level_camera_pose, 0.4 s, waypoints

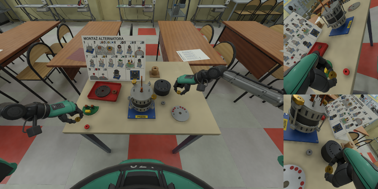R 222 466 394, 0 100 1, -77 -1 64, 9, tips 15 30 124, 15 63 125, 7 45 63, -10 41 57, -21 41 51. L -321 472 223, 0 100 -1, -68 -1 -74, 9, tips 15 -31 124, 16 -64 125, 7 -45 63, -10 -43 56, -22 -42 51. Base. Head 0 48. Camera 1364, 0 78 63, 100 0 0
R556617349500600501423499564009t500500500i500500500m500500500r500500500l500500500 L420618306500600499432499426009t500500500i500500500m500500500r500500500l500500500 B500500500 E500500

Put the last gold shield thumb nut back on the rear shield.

R541600348500600500408500538000t501516495i502485495r500502499 L440606311500600499447499415000t502483495i502516495
